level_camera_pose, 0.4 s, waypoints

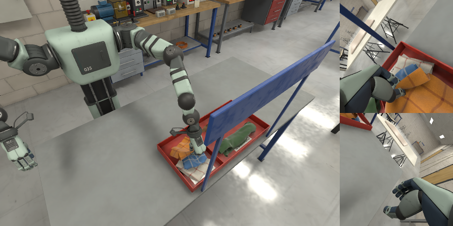R -538 600 331, 0 100 0, 61 0 -79, 35, tips 13 16 105, 18 63 105, 3 63 105, -11 63 102. L 99 706 424, -14 97 21, -57 -25 78, 0, tips 10 -27 105, 18 -39 105, 4 -40 106, -11 -38 103. Base. Camera 770, -1 72 69, 100 1 0
R365650333500600500561500421035t500500500i500500500m500500500r500500500 L525677356486597521443475578000t500500500i500500500m500500500r500500500 B500500500

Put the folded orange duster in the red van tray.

R366650333500600500561500421035i500501500r500501500 L526678355484597520443475578000t506469486i497516491m500509494
